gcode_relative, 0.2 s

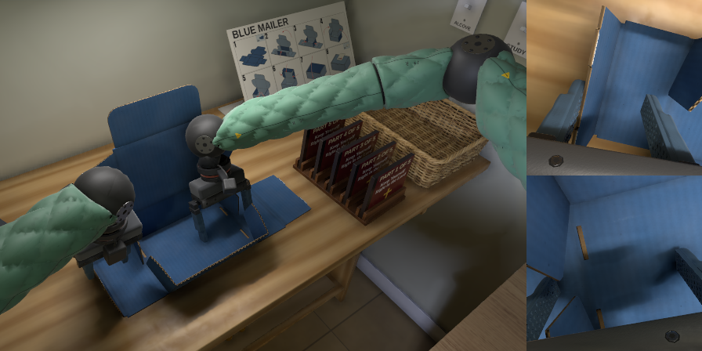R 776 -127 17, -32 -1 -95, -3 100 0, 110. L 772 135 74, 21 7 -98, 5 -100 -6, 54. Base. Camera 242 228 751, 57 -47 -67, -59 -80 7

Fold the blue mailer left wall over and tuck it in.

T2 G91 G1 X-2.3 Y2.8 Z-1.0 A-4.4 B-0.1 C-1.2 S17.9
